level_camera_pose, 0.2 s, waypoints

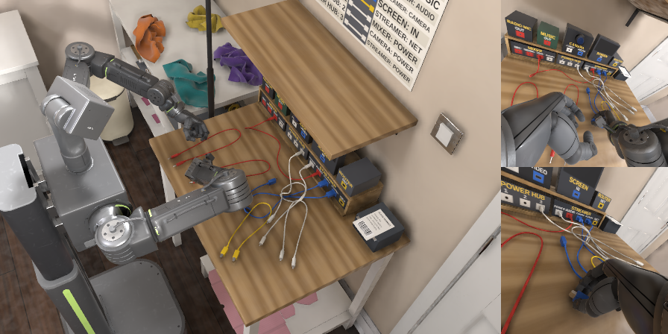R -5 1378 964, 7 96 25, 96 0 -29, 9, tips 13 27 105, 20 49 105, 6 49 107, -8 36 47, -18 35 43. L -123 1205 1054, 22 47 -85, -80 -41 -43, 9, tips 14 -24 91, 14 -56 92, 5 -37 62, -8 -34 55, -18 -33 50. Base. Camera 1395, 3 78 62, 100 -4 0
R499844491507596525596500471009t500500500i500500500m500500500r500500500l500500500 L469801514522547415420459457009t500500500i500500500m500500500r500500500l500500500 B500500500

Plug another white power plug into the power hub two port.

R499844491507596525596500471012t500499500i500503500m500503500r500499501 Li500499500
